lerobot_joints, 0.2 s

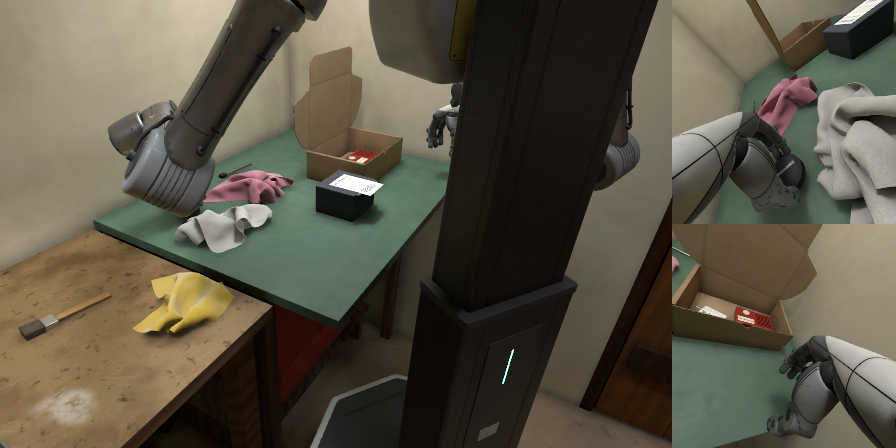R joints -17 14 -13 127 2 -72 14, 421 -289 913, 0 0 -100, 100 1 0, 63, tips 12 11 134, 25 90 135, 7 90 135, -11 91 132. L joints -1 36 -5 96 62 -64 -48, 493 400 835, 0 0 -100, -65 76 0, 47, tips 13 -17 134, 25 -78 135, 7 -82 135, -11 -75 131. Torso joints 914. Base. Camera -532 507 1350, 78 -38 -50, -43 -90 3
{"right_j1.pos": -16.8, "right_j2.pos": 13.7, "right_j3.pos": -12.8, "right_j4.pos": 127.3, "right_j5.pos": 1.8, "right_j6.pos": -71.7, "right_j7.pos": 14.2, "right_grip.pos": 60, "right_thumb_x.pos": 12.2, "right_thumb_y.pos": 11.4, "right_thumb_z.pos": 133.8, "right_index_x.pos": 24.8, "right_index_y.pos": 90.1, "right_index_z.pos": 135.2, "right_middle_x.pos": 6.8, "right_middle_y.pos": 90.3, "right_middle_z.pos": 135.2, "right_ring_x.pos": -11.1, "right_ring_y.pos": 90.6, "right_ring_z.pos": 131.5, "left_j1.pos": -1.0, "left_j2.pos": 35.7, "left_j3.pos": -5.3, "left_j4.pos": 96.2, "left_j5.pos": 62.2, "left_j6.pos": -64.3, "left_j7.pos": -48.1, "left_grip.pos": 45, "left_thumb_x.pos": 13.0, "left_thumb_y.pos": -16.7, "left_thumb_z.pos": 133.9, "left_index_x.pos": 24.9, "left_index_y.pos": -78.5, "left_index_z.pos": 135.1, "left_middle_x.pos": 6.9, "left_middle_y.pos": -81.6, "left_middle_z.pos": 135.1, "left_ring_x.pos": -11.3, "left_ring_y.pos": -74.5, "left_ring_z.pos": 131.2, "t1.pos": 913.9, "forward.pos": 0.0, "left.pos": 0.0, "turn_left.pos": 0.0}

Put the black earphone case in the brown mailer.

{"right_j1.pos": -16.9, "right_j2.pos": 13.7, "right_j3.pos": -12.8, "right_j4.pos": 127.3, "right_j5.pos": 1.7, "right_j6.pos": -71.7, "right_j7.pos": 14.2, "right_grip.pos": 61, "right_thumb_x.pos": 11.8, "right_thumb_y.pos": 11.2, "right_thumb_z.pos": 133.8, "right_index_x.pos": 24.8, "right_index_y.pos": 89.6, "right_index_z.pos": 135.2, "right_middle_x.pos": 6.8, "right_middle_y.pos": 90.1, "right_middle_z.pos": 135.2, "right_ring_x.pos": -11.1, "right_ring_y.pos": 90.8, "right_ring_z.pos": 131.5, "left_j1.pos": -1.8, "left_j2.pos": 37.3, "left_j3.pos": -4.4, "left_j4.pos": 101.0, "left_j5.pos": 62.3, "left_j6.pos": -66.5, "left_j7.pos": -44.5, "left_grip.pos": 31, "left_thumb_x.pos": 13.9, "left_thumb_y.pos": -31.2, "left_thumb_z.pos": 131.9, "left_index_x.pos": 23.9, "left_index_y.pos": -69.1, "left_index_z.pos": 133.4, "left_middle_x.pos": 6.8, "left_middle_y.pos": -76.3, "left_middle_z.pos": 134.0, "left_ring_x.pos": -11.3, "left_ring_y.pos": -74.5, "left_ring_z.pos": 131.2, "t1.pos": 913.9, "forward.pos": 0.0, "left.pos": 0.0, "turn_left.pos": 0.0}
